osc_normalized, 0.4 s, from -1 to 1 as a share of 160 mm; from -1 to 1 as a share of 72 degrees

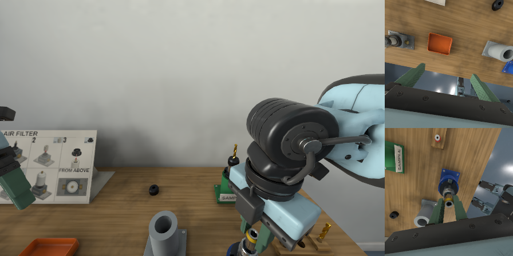R 357 -113 213, 0 0 -100, -89 -45 0, 23. L 370 351 283, -1 -1 -100, 0 -100 1, 110. Head 0 22. Camera 210 0 481, 93 0 -37, 0 -100 0

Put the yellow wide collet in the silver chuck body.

[0.000, 0.002, -0.143, 0.000, 0.000, 0.000, 1.00, 0.000, 0.000, 0.000, 0.000, 0.000, 0.000, -1.00, 0.000, 0.000]
